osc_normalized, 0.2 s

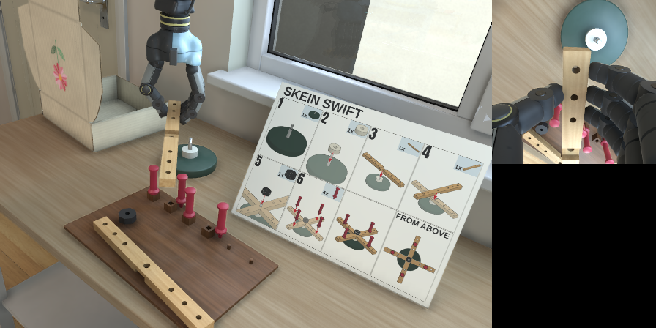R 674 204 172, 1 1 -100, 89 -46 1, 22, tips 0 -23 175, 30 22 178, 0 22 178, -30 22 178. Camera 295 -597 560, 52 69 -50, 83 -54 11

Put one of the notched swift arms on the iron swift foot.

[0.019, 0.138, -0.007, -0.003, -0.008, 0.228, 0.91, 0.000, 0.000, 0.000, 0.000, 0.000, 0.000, 0.000, 0.000, 0.000, 0.000, 0.000, 0.000]
